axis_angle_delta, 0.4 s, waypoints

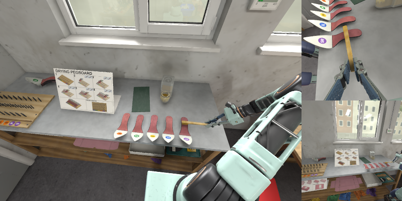R 450 -193 49, -2 67 -75, 100 -1 -4, 13. Base. Head 6 49. Camera -2 143 757, 66 7 -75, 10 -99 0

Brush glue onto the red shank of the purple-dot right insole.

position: 1.1 0.1 -0.2; rotation: -0.13 0.98 -0.18 2.2; gripper: 0.9
base: 0.0 0.0 0.0
head: -0.2 -0.1
